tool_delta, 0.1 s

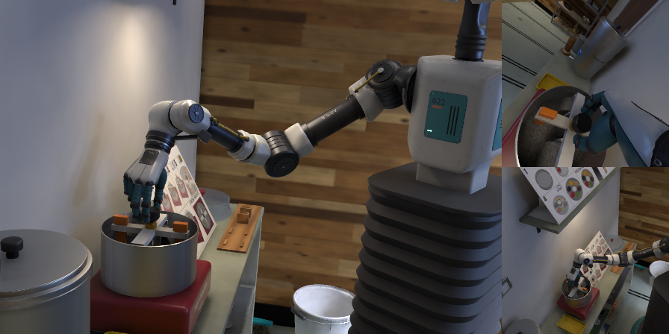R -191 441 1149, -1 100 1, -30 1 -96, 45, tips 15 17 124, 24 77 126, 6 77 126, -10 40 66, -21 39 59. Base. Camera 692, 2 27 96, 100 -8 0

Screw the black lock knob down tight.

R499501500499501455500t500500500i500500500m500500500r500500500l500500500 B500500500
